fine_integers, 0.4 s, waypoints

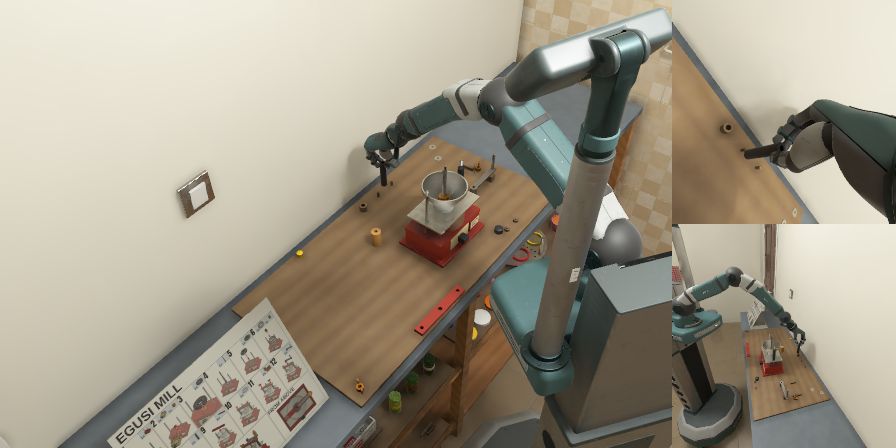R 710 263 176, 18 -19 -97, 76 65 1, 10, tips 14 34 124, 24 59 125, 6 58 125. Base. Camera -659 627 1378, 70 -11 -71, -23 -97 -8
70990,26272,17594,12039,26323,-1492,952,1405,3381,12445,2396,5913,12514,649,5755,12531,0,0,0

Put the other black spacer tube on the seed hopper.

59841,24123,28772,11655,26551,-1402,0,1375,4490,12130,2307,5497,12356,646,5177,12250,3,0,-3
